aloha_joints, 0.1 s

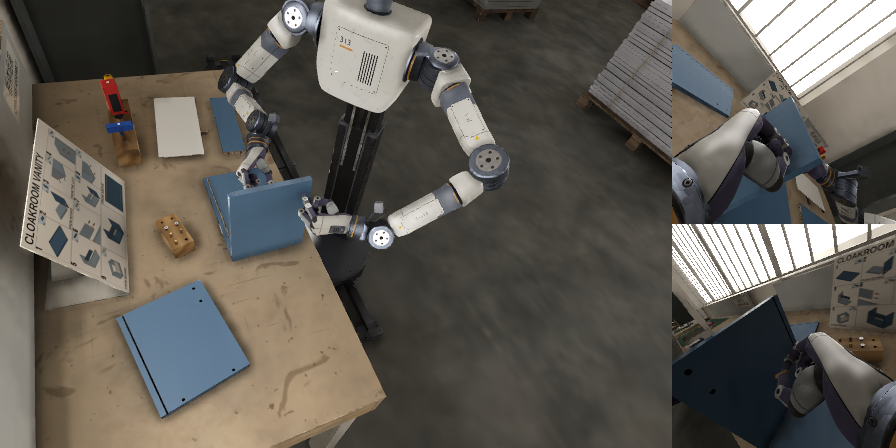R joints 13 35 -40 121 -1 -43 105, 531 -59 1033, 38 78 -50, 92 -39 10, 0, tips 18 38 106, 19 55 108, 6 45 62, -10 43 56, -22 42 51. L joints 76 46 -114 87 37 46 127, 528 62 1088, -39 -92 6, -92 39 1, 0, tips 21 -44 80, 17 -48 124, 6 -44 75, -10 -40 66, -23 -39 60. Torso joints 815. Base. Camera 1221 338 1888, -63 -16 -76, -43 89 16
[1.329, 0.799, -1.998, 1.515, 0.651, 0.809, 2.212, 0.00, 0.021, -0.044, 0.080, 0.017, -0.048, 0.124, 0.006, -0.044, 0.075, -0.010, -0.040, 0.066, -0.023, -0.039, 0.060, 0.228, 0.619, -0.692, 2.116, -0.009, -0.746, 1.832, 0.00, 0.018, 0.038, 0.106, 0.019, 0.055, 0.108, 0.006, 0.045, 0.062, -0.010, 0.043, 0.056, -0.022, 0.042, 0.051, 0.815, 0.000, 0.000, 0.000]

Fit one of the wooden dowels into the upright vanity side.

[1.328, 0.800, -1.998, 1.516, 0.651, 0.809, 2.211, 0.00, 0.021, -0.044, 0.080, 0.017, -0.048, 0.124, 0.006, -0.044, 0.075, -0.010, -0.040, 0.066, -0.023, -0.039, 0.060, 0.068, 0.478, -0.614, 2.145, -0.208, -0.685, 1.926, 0.00, 0.022, 0.064, 0.084, 0.026, 0.027, 0.084, 0.006, 0.045, 0.063, -0.010, 0.042, 0.056, -0.021, 0.042, 0.051, 0.815, 0.000, 0.000, 0.000]
